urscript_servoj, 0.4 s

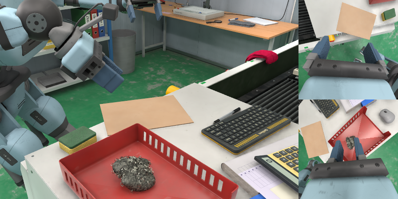R joints 103 94 -91 107 -89 57 3, 545 -610 288, 69 13 -71, 19 -98 0, 32. L joints 79 18 -63 102 -105 76 13, 580 -58 295, 26 -59 -77, -91 -41 0, 94. Torso joints 366. Camera 644 -1145 527, -4 88 -47, 100 5 0
servoj([1.7942, 1.6445, -1.5871, 1.8761, -1.5617, 0.9878, 0.0500]) # right
rq_move(168) # right
servoj([1.3758, 0.3162, -1.1038, 1.7725, -1.8403, 1.3181, 0.2215]) # left
rq_move(0) # left
set_torso([0.366])

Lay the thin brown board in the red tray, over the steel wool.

servoj([1.7789, 1.6470, -1.5906, 1.8779, -1.5657, 0.9692, 0.0492]) # right
servoj([1.3654, 0.3180, -1.1086, 1.7750, -1.8496, 1.3109, 0.2197]) # left
set_torso([0.390])
